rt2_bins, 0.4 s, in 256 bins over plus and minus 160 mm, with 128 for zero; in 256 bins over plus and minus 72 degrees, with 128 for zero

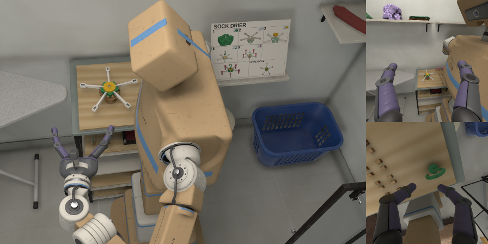R -196 -384 89, 0 -1 -100, -89 45 -1, 46, tips 0 -31 146, 0 31 147. L 274 128 672, -12 -99 -7, -99 12 6, 126, tips 0 75 146, 0 -74 147. Base. Camera 203 727 1567, -18 -54 -82, -98 19 9

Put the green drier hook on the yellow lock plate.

0 110 116 110 128 128 123 163 128 128 128 128 128 128 128 128 128 128 128 128 0 128 128 128 128 128 128 128 128 128
